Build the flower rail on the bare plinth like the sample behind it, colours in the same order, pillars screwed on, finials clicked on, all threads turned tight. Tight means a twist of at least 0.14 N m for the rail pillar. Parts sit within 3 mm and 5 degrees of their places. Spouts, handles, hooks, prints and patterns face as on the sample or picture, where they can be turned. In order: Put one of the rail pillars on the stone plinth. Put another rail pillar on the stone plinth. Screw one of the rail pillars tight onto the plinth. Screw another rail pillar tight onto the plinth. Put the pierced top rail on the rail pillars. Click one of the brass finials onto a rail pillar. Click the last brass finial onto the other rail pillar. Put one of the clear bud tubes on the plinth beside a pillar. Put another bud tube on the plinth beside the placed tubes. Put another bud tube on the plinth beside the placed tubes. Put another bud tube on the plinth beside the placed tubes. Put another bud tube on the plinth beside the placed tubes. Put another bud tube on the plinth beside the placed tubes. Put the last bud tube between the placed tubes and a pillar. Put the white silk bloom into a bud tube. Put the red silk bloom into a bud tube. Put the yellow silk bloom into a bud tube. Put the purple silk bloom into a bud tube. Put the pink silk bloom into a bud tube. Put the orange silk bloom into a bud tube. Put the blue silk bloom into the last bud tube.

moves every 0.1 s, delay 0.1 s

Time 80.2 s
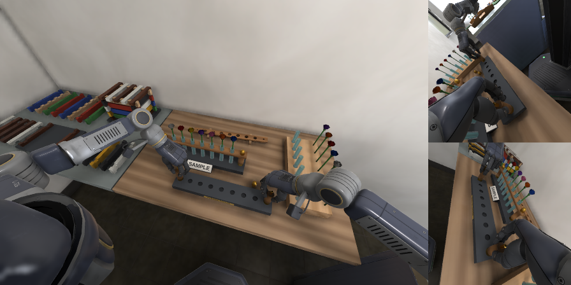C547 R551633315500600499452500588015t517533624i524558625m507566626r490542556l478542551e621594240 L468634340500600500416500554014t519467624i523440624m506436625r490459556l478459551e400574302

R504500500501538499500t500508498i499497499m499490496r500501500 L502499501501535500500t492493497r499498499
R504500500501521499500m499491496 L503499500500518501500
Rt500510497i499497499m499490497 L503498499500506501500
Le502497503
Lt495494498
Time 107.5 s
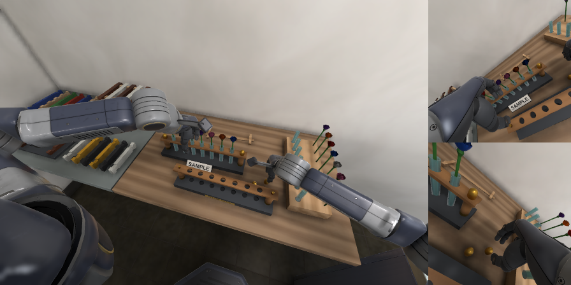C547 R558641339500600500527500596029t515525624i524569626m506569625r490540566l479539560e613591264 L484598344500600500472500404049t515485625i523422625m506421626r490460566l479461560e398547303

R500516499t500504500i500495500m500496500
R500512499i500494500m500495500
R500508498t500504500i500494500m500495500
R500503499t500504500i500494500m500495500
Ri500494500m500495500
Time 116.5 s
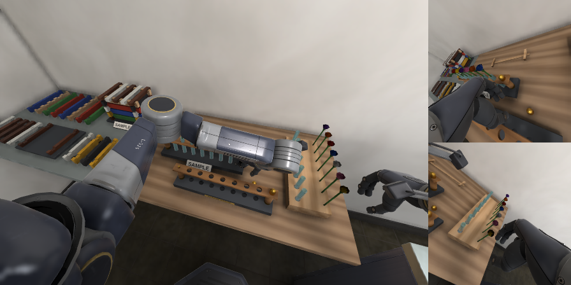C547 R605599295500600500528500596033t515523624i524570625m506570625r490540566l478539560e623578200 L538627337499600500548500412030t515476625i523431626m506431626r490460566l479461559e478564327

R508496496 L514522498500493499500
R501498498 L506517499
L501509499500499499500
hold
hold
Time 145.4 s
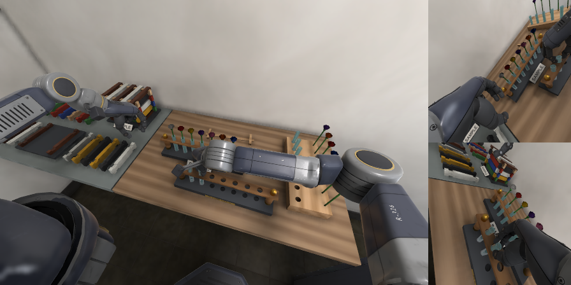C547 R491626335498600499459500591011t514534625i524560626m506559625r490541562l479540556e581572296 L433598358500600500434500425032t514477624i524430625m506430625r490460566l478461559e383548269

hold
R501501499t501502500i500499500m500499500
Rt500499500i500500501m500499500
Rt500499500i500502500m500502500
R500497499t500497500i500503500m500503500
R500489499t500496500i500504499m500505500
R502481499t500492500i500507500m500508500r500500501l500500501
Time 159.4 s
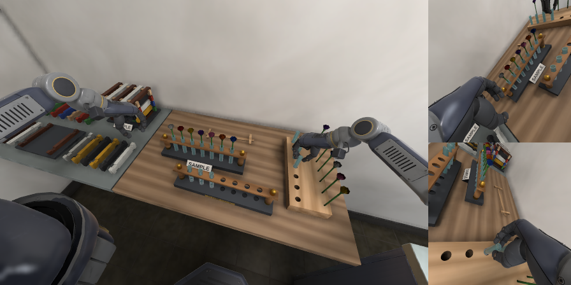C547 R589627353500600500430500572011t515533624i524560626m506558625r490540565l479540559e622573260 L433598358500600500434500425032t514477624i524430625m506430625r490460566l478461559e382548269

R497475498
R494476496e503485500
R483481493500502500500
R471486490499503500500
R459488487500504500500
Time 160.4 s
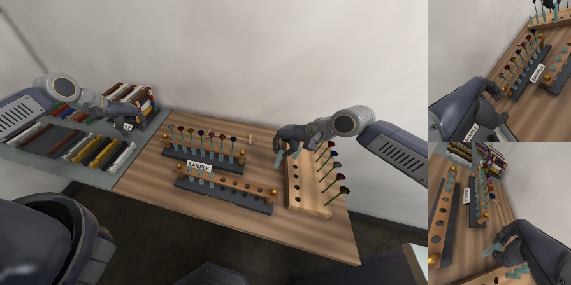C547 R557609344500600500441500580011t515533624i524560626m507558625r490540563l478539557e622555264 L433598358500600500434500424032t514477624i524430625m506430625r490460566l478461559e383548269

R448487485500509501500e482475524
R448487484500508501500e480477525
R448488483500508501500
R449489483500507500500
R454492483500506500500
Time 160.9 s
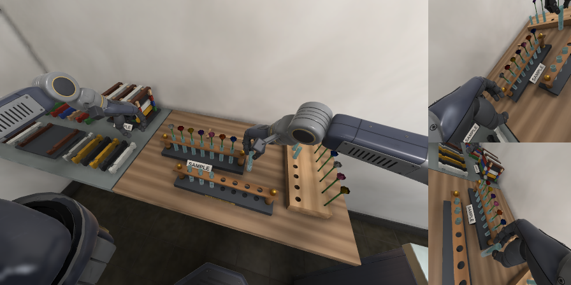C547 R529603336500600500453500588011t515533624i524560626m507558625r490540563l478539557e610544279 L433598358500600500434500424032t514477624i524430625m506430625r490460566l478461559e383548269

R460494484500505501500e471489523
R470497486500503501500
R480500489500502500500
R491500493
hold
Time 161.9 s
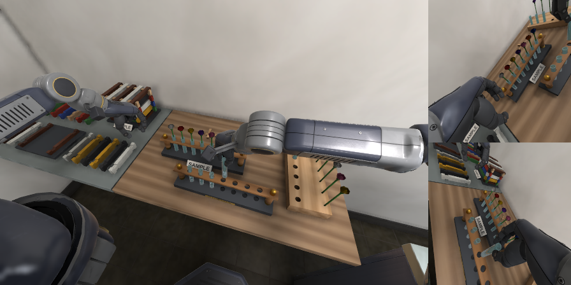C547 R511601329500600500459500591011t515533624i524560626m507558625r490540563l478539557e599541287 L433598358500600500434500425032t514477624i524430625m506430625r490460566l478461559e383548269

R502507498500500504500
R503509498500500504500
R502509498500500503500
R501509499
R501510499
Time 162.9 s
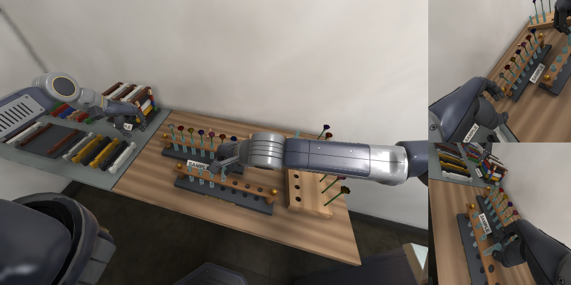C547 R512616329495600500459498591011t516533625i524559626m506558625r490540563l478539557e601553287 L433597358500600500434500424032t514477624i524430625m506430625r490460566l478461559e383548269

R501520499e498511502
R501513499e499509501
R501508498e499506501
R500505498e499503501
R500503499
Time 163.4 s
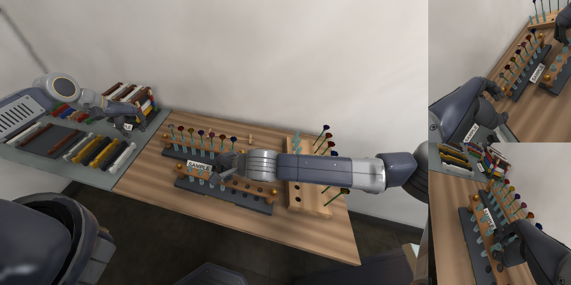C547 R512625329495600500459498591010t516533625i524559626m506558625r490540563l478539557e601557288 L433598358500600500434500424032t514477624i524430625m506430625r490460566l478461559e383548269

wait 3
R501501499t500502500i500499500m500499500
Rt500501500i500500501m500499500
Rt500499500i500502500m500502500
R501498499t500497500i500503500m500503500
R501490499t500496500i500504499m500505500
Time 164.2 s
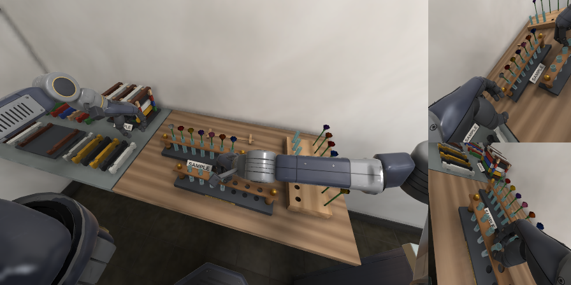C547 R512626329495600500459498591012t515532625i524560626m506558625r490540563l478539557e601557288 L433598358500600500434500424032t514477624i524430625m506430625r490460566l478461559e383548269

R502481499t500492500i500508500m500509500r500500501l500500501
R509481503t500495500r500500502
R518486508501499500500t500499500i500502500m500503500l500500502e512487490
R530491514501497500500t500501499i500500499m500501500r500500502
R540495518500496500500l501500501
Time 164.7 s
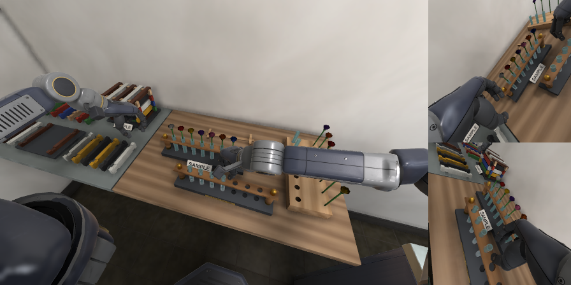C547 R517619331495600500458498591027t515526625i524568626m507567625r490540565l478539559e607552283 L433598358500600500434500424032t514477624i524430625m506430625r490460566l478461559e383548269

R546497521500495499500
R549497521500494499500
R550498520500493499500
R551499520500492499500
R551499520500492499500e513513483
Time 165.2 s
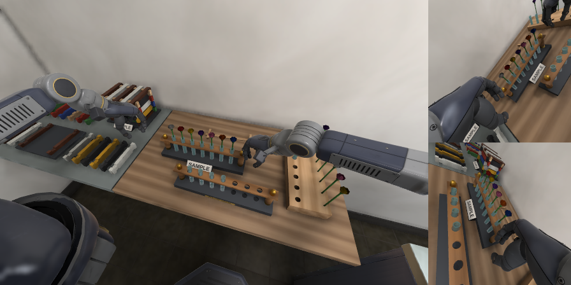C547 R542618343496600499449499586026t515527624i524568625m507568625r490540566l479539559e618553270 L433598358500600500434500425032t514477624i524430625m506430625r490460566l478461559e383548269

R551500519500492499500e510516487 Le501500502
R550500519501492498500e506520491
R550500519501492498500e503518495
R550500519500492499500
R550501519500493499500
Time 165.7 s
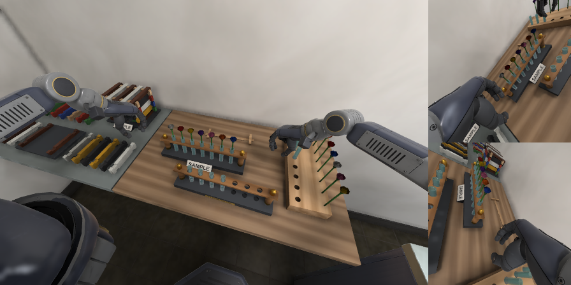C547 R570618355498600499437500578026t515527624i524568625m507568625r490540566l479539559e621561266 L433598358500600500434500424032t514477624i524430625m506430625r490460566l478461559e383548269

R545501518501495498500
R539501517501496498500
R529501513501497499500e491503514
R520502508e493501511
R511501504e496499506
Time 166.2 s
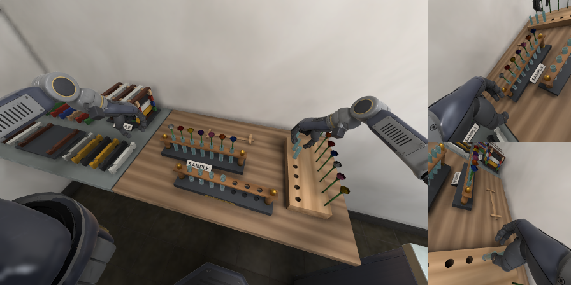C547 R591619364500600500431500572026t515527624i524568625m507568625r490540566l479539559e617565270 L433598358500600500434500424032t514477624i524430625m506430625r490460566l478461559e382548269

hold
hold
R500499498500500500500
hold
R500499499
hold
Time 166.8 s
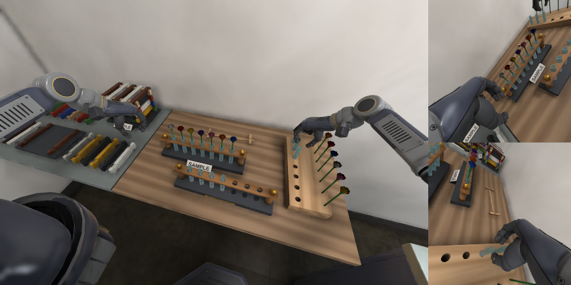C547 R592619365500600500431500572026t515527624i524568625m507568625r490540566l479539559e617565271 L433598358500600500434500424032t514477624i524430625m506430625r490460566l478461559e383548269

hold
R501503499
R501507499500499500500
R500512500
R500514500
R501515499
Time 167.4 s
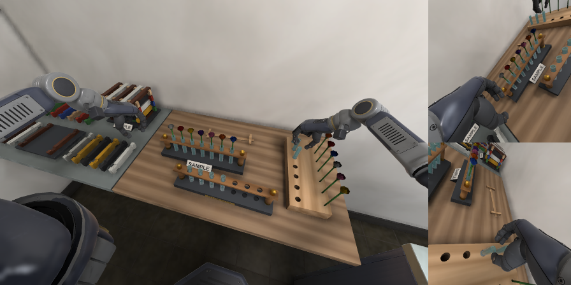C547 R592623365500600500430500572026t515527624i524568625m507568625r490540566l479539559e616567272 L433598358500600500434500424032t514477624i524430625m506430625r490460566l478461559e383548269

R500513498t500502500i500497500m500496500
R500509498t500503500i500496500m500495500
R500505499i500496500m500495500
R500502499t500503500i500496500m500495500
Ri500496500m500495500
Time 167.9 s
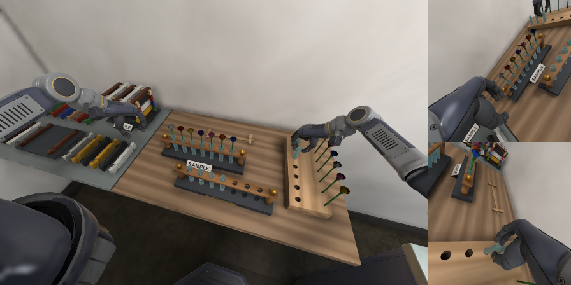C547 R592628365500600500430500572019t515529624i524564625m507562625r490540566l479539559e615570272 L433598358500600500434500424032t514477624i524430625m506430625r490460566l478461559e383548269

Rt499503500i500496500m500495500
Ri500496500m500495500
Rt500503500i500496500m500495500
Rt500498500i500495500m500500499
R500498499t500501500i499500500m500498499
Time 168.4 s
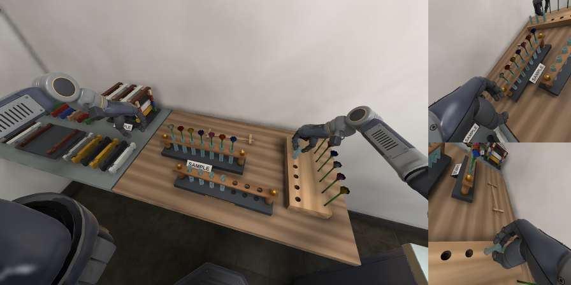C547 R592628365500600500430500572011t515530624i524558626m507556626r490540566l479539559e616570272 L433598358500600500434500425032t514477624i524430625m506430625r490460566l478461559e383548269

R500489499t500504499r500500499l500500499
R500479499i500500499r500500498l500500498
R498474497r500500497e503485500
R494475495m499498499e504484497
R485480490500502500500r500501499l500500499
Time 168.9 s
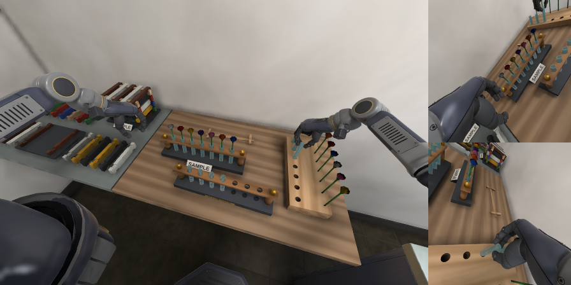C547 R592619365500600500430500572011t515531624i524558625m507556625r490540563l479539557e617566271 L433598358500600500434500425032t514477624i524430625m506430625r490460566l478461559e383548269

R474484484500503500500
R463486477500504500500
R457486474500506500500e510481486
R454486472500507500500e506477491
R454487472500508501500e502475495
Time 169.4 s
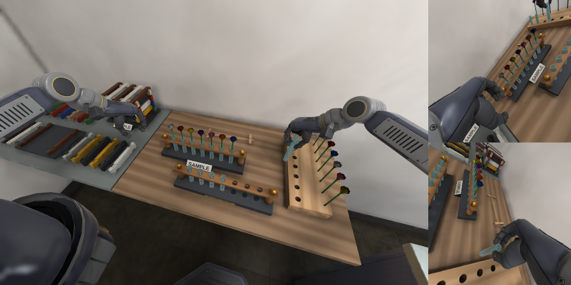C547 R571611353501600500437500578011t515531624i524558625m506556625r490541563l478539557e622556264 L433598358500600500434500424032t514477624i524430625m506430625r490460566l478461559e383548269

R454487473500508501500e499472498
R453488473500508501500e494471504
R452487473500508501500e490469508
R453489472499508501500e486472512
R453490473499508500500e485486517
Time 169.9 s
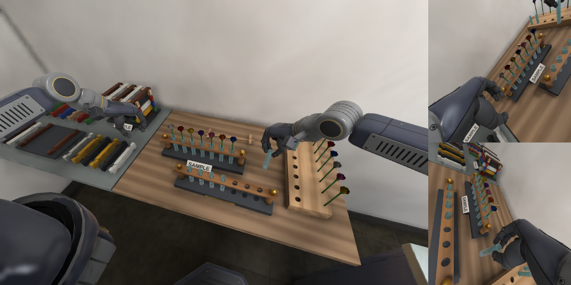C547 R548605340500600500448500585011t515531624i524558625m506556625r490541563l478539557e620542264 L433598358500600500434500424032t514477624i524430625m506430625r490460566l478461559e383548269

R454491474500508500500e482492521
R457492476500507501500
R462493479500505501500
R471497484
R481501489500502500500
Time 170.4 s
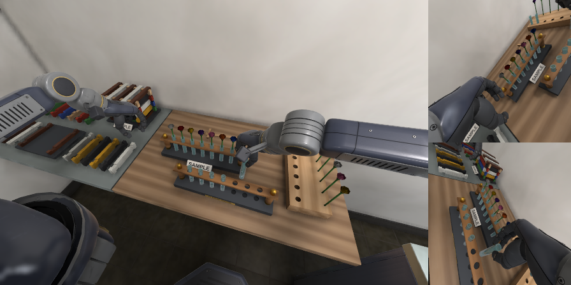C547 R524601327500600500458500591011t515531624i524558625m506556625r490541563l478539557e609535276 L433598358500600500434500424032t514477624i524430625m506430625r490460566l478461559e383548269

R491502494
hold
hold
hold
hold
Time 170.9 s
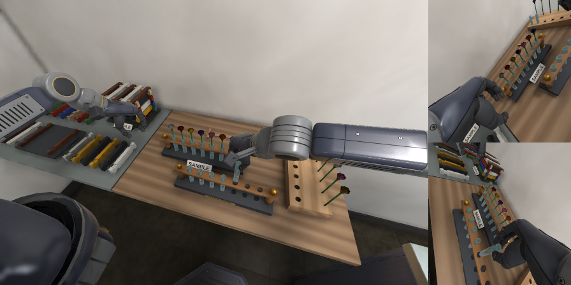C547 R522601326500600500459500591011t515531624i524558625m506556625r490541563l478539557e607535278 L433598358500600500434500425032t514477624i524430625m506430625r490460566l478461559e383548269

R501502499501500501500
R501505498502500501500
R502508498e501502500
R502510498501500500500e500502501
R501509498
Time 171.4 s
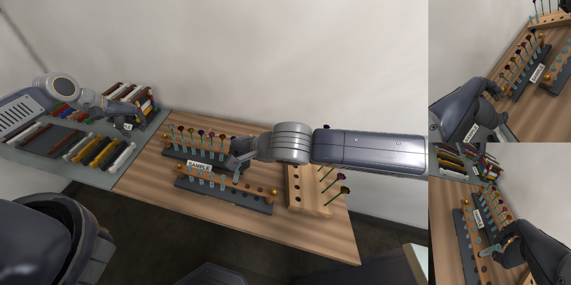C547 R522605326499600502460498591011t515531624i524558625m506556625r490541563l478539557e607536278 L433598358500600500434500425032t514477624i524430625m506430625r490460566l478461559e383548269

R501510499
R500515499
R500520499
R501527498
R501530498e500519506
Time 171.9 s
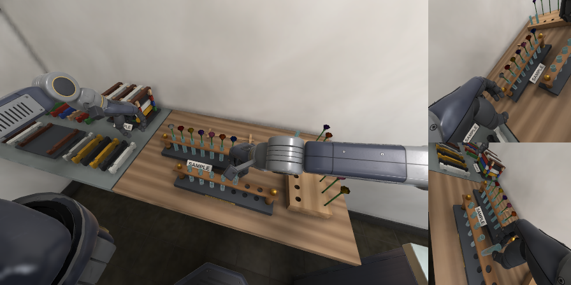C547 R522615326500600502460498591011t515531624i524558625m506556625r490541563l478539557e607543281 L433598358500600500434500424032t514477624i524430625m506430625r490460566l478461559e383548269

R501526499e497516506
R501520499e499515504
R500514499e499510503
R500509499
R501505499
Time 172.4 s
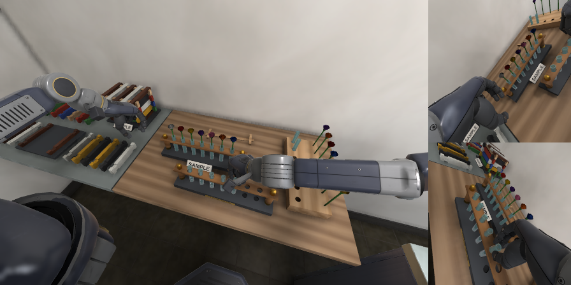C547 R522625326500600502459498591011t515531624i524558625m506556625r490541563l478539557e607549283 L433598358500600500434500425032t514477624i524430625m506430625r490460566l478461559e383548269

R501503499
hold
hold
hold
Rt499501500m500499500
R501501498t499500500i500499500m500499500
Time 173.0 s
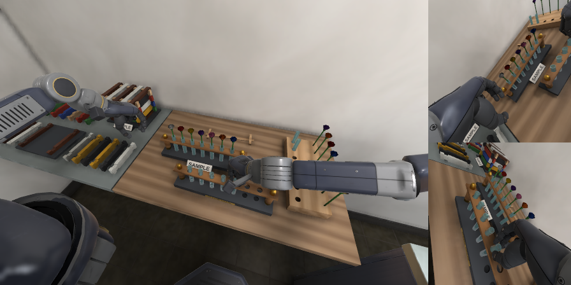C547 R522626326500600502460498591011t515531624i524558625m506556625r490541563l478539557e606550283 L433598358500600500434500425032t514477624i524430625m506430625r490460566l478461559e383548269

R501500498t500498500i500502500m500502500
R500497499t500497500i500504500m500503500
R500489499t501496500i500505500m500505500
R502482500t500494500i500508500m500511500r500500501l500500501
R509483504t500497500r500500502l500500502
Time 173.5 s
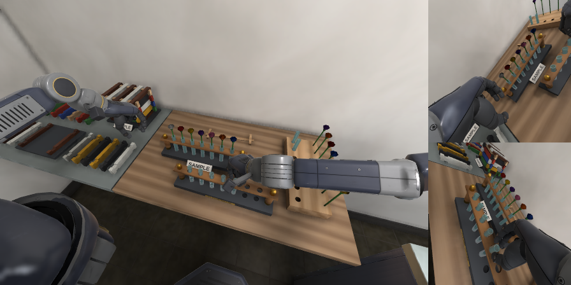C547 R522624326500600502460498591019t515527624i524562625m506560625r490541563l478539557e607549283 L433598358500600500434500425032t514477624i524430625m506430625r490460566l478461559e383548269

R517488509500499500500
R529494517r500500502e514487483
R538498523500498500500t500501500m501500500r500499501l501500501e516488480
R543500527500497500500
R545500530500497500500m500499500
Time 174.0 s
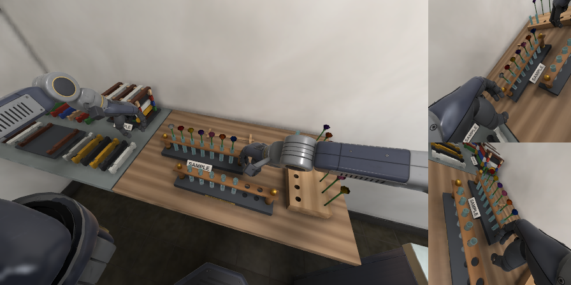C547 R538619336500600502457498590027t515526624i524568625m507568625r490540566l479539559e614542273 L433598358500600500434500425032t514477624i524430625m506430625r490460566l478461559e383548269

R546500530500497500500
R546500530500496500500
R546499530500496500500
R546499530499496500500
R545499530499495499500e501523502
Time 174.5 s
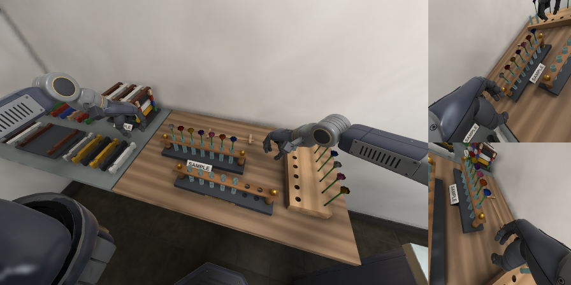C547 R563619354499600500451499587027t515526624i524568625m506567625r490540566l479539559e620551268 L433598358500600500434500424032t514477624i524430625m506430625r490460566l478461559e383548269

R545499531500495499500e497520506
R545498531501496499500
R544499530500497499500
R541499528500498500500
R536499525500498500500
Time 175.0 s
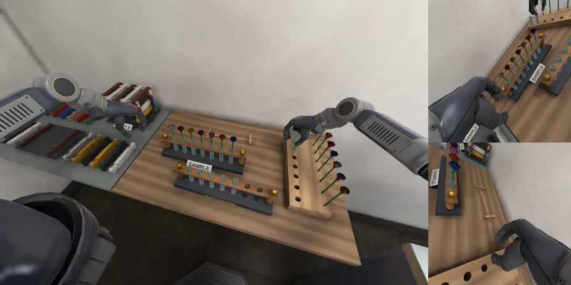C547 R584619369500600500446500584027t515526624i524568625m506567625r490540566l479539559e617559272 L433598358500600500434500424032t514477624i524430625m506430625r490460566l478461559e383548269

R528499518
R519500512
R511499505501500499500
hold
hold
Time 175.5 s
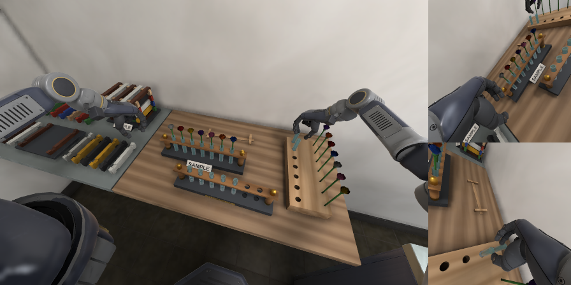C547 R595619377500600500444500583027t515526624i524568625m506567625r490540566l479539559e610563280 L433598358500600500434500425032t514477624i524430625m506430625r490460566l478461559e383548269

hold
hold
R500503499
R501508499500499500500
R501512499
R501514499e496504502
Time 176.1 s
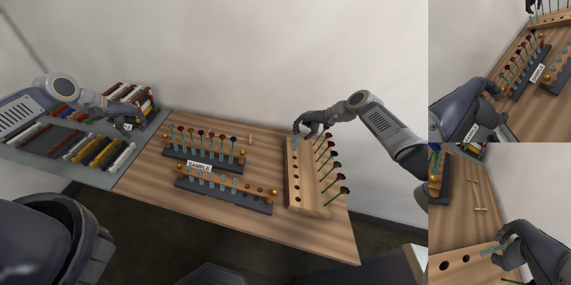C547 R596621377500600500444500583027t515526624i524568625m506567625r490540566l479539559e609565280 L433598358500600500434500425032t514477624i524430625m506430625r490460566l478461559e383548269

R501514499
R501512498t500504500i500497500m500496500
R500509498t500505500m500495500
R500506499i500496500m500495500
Rt500504500i500496500m500495500
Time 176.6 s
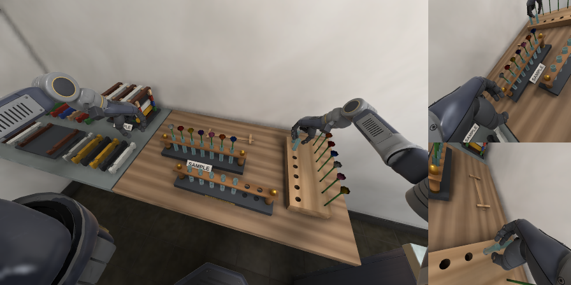C547 R596628377500600500444500583020t515530624i524565625m506563625r490540566l479539559e608567281 L433598358500600500434500424032t514477624i524430625m506430625r490460566l478461559e383548269

Rt500504500m500495500
R500499498t500504500i500496500m500495500
Rt500504500i500496500m500495500
Rt500499500i499496500m500495500
Rt500503499i499500500m500499499
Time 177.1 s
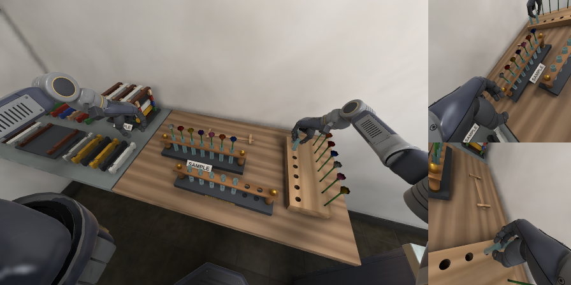C547 R596628377500600500444500583010t515533625i524560625m506557626r490540566l479539559e608567281 L433598358500600500434500425032t514477624i524430625m506430625r490460566l478461559e383548269

R500498499r500500499l500500499
R500489499r500501498l500500498
R500478498
R498474496
R495476493
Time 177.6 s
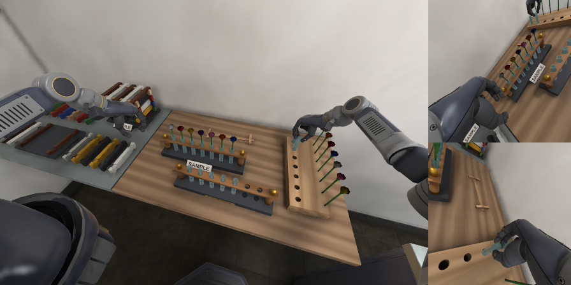C547 R596622377500600500444500583011t515534624i524561625m506557625r490541564l479539558e610564279 L433598358500600500434500425032t514477624i524430625m506430625r490460566l478461559e383548269

R486481486500501500500
R475486478500502500500r500500499l500500499e518485480
R466489470500502500500e519483478
R461489465500503500500e516480479
R458489463500504501500e512475481
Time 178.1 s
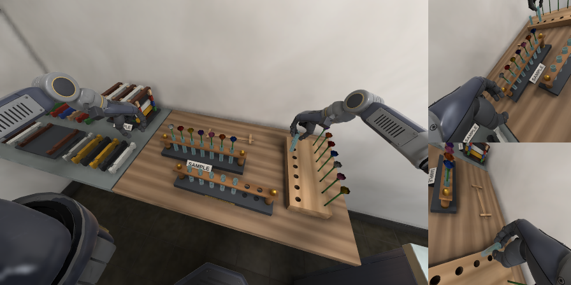C547 R586614368501600500446500584011t515534624i524561625m506557625r490541563l478540557e617557272 L433598358500600500434500425032t514477624i524430625m506430625r490460566l478461559e382548269

R457489462500504501500
R457489462500504501500
R457489463499504501500e498469493
R458489463499504500500e496474497
R458488463499504500500e499492499
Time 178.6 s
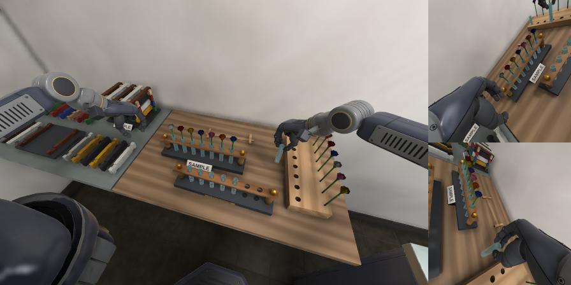C547 R560608347500600500453500588011t515534624i524561625m506557625r490541563l478539557e620539263 L433598358500600500434500425032t514477624i524430625m506430625r490460566l478461559e383547269

R458488463499504501500e501507502
R459488464500504501500e498507507
R462488467500503501500
R467490470
R475495477499501500500
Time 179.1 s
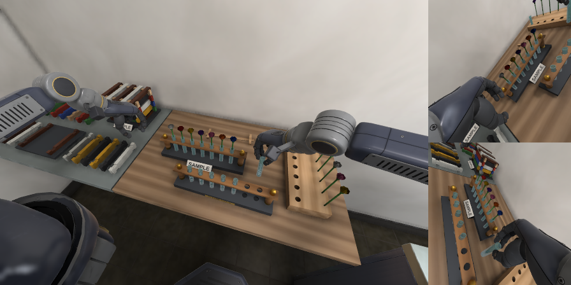C547 R539602328500600500458500591011t515534624i524561625m506557625r490541563l478539557e618539266 L433598358500600500434500424032t514477624i524430625m506430625r490460566l478461559e383548269

R483499484500501500500
R492501491
hold
hold
hold
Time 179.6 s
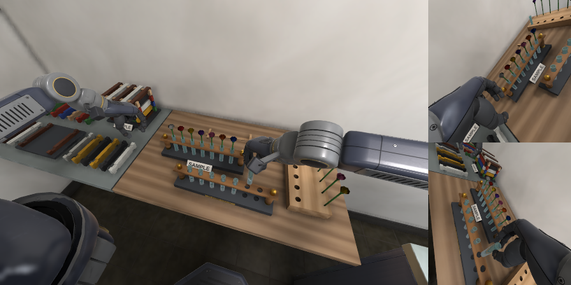C547 R532602322500600500459500591011t515534624i524561625m506557625r490541563l478539557e616538269 L433598358500600500434500425032t514477624i524430625m506430625r490460566l478461559e383548269

R500499499
hold
hold
hold
R502503498500500503500
R503507498500500505500e507507493
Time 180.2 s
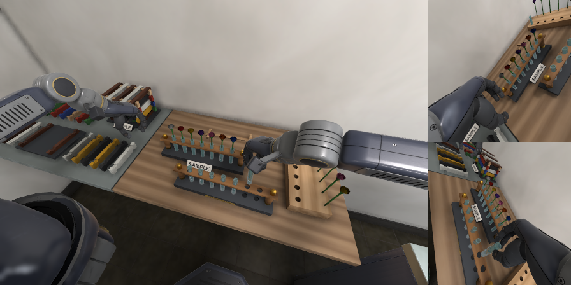C547 R532602322500600500459500591011t515534624i524561625m506557625r490541563l478539557e617539268 L433598358500600500434500424032t514477624i524430625m506430625r490460566l478461559e383548269

R503509497500500505500e505507494
R502509497e503509498
R501509498e502510501
R500510499500500501500e500507502
R500514499
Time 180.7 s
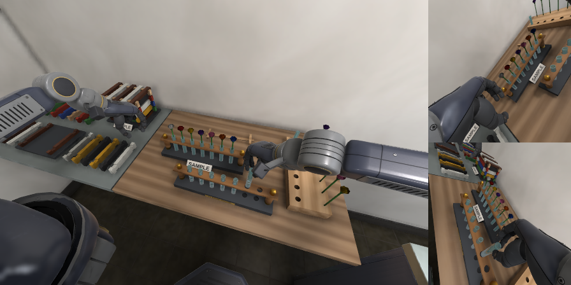C547 R533607322494600500459498591011t515534624i524561625m506557625r490541563l478539557e619542267 L433598358500600500434500424032t514477624i524430625m506430625r490460566l478461559e383548269

R501520499
R501527499
R501531499
R500527499e499519505
R500519499e499513503
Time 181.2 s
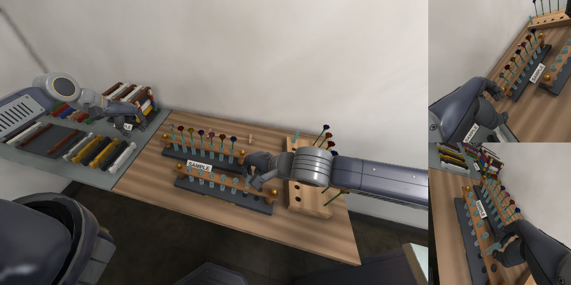C547 R533620322493600500459498591011t515534624i524561625m506557625r490541563l478539557e619552269 L433598358500600500434500424032t514477624i524430625m506430625r490460566l478461559e383547269

R501513498e498509502
R501509498
R501505499
R501503499
hold
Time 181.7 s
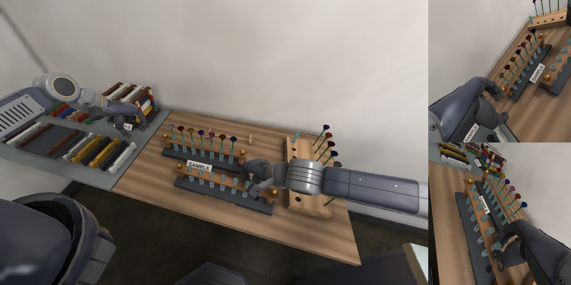C547 R533626322494600500459498591011t515534624i524561625m506557625r490541563l478539557e619556270 L433598358500600500434500424032t514477624i524430625m506430625r490460566l478461559e383548269

R500500499
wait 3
R501500499t500501500
R501501499t500501500i500499500m500499500
R501500499t500498500i500502500m500502500
R500497499t500497500i500503500m500503500
R500489499t500496500i500505500m500505500
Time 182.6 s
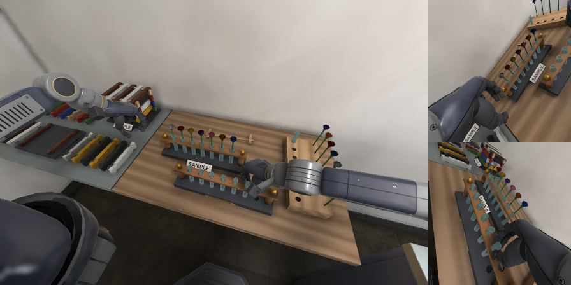C547 R533626322494600500459498591013t515532624i524562626m506558625r490541563l478539557e619556270 L433598358500600500434500424032t514477624i524430625m506430625r490460566l478461559e383548269

R501483499t500494500i500507500m500510500r500500501l500500501
R508484503501501500500t500495500i500504500r500500502l500500502
R515488508501503500500
R525493515500505499500r500500502e504488491
R533497523500506499500i500499500m500499500l501500501e506489489
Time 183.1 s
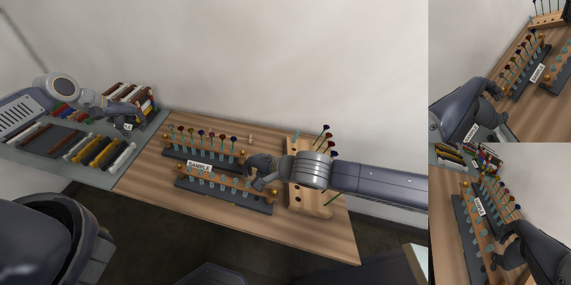C547 R537619325494600501462497592027t515526624i524568625m506568625r490541565l478539558e621550266 L433598358500600500434500425032t514477624i524430625m506430625r490460566l478461559e383548269

R537498529500508500500e504493491
R539499532500510499500
R538500534500512499500t500501500
R537500535500513499500e498500504
R536499536500513499500
